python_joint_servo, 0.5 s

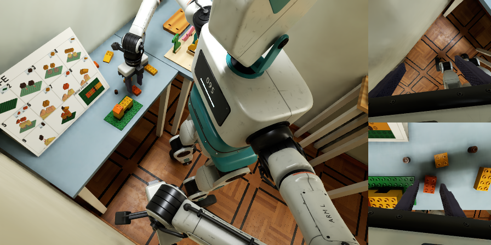R joints 66 84 -96 132 -112 70 -70, 283 -338 44, 0 0 -100, -85 -53 0, 53. L joints -30 130 31 126 116 -66 52, 355 261 235, 0 0 -100, 0 -100 0, 128. Torso joints 391. Base. Camera 412 307 927, -29 -40 -87, -93 33 16
right.servo_j([1.145, 1.464, -1.668, 2.296, -1.962, 1.221, -1.221])
right.gripper.move(0.053)
left.servo_j([-0.532, 2.277, 0.547, 2.207, 2.018, -1.152, 0.916])
left.gripper.move(0.128)
torso.move(0.391)
base.move(0.000, 0.000, 0.000)

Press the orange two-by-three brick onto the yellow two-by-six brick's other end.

right.servo_j([1.106, 1.439, -1.692, 2.278, -2.016, 1.182, -1.198])
